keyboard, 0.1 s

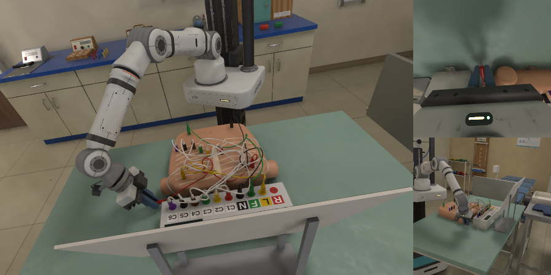R -240 562 421, 44 90 6, -13 0 99, 11. Base. Camera 1374, -9 62 78, 99 14 0

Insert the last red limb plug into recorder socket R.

> a11 s2 j2 x11
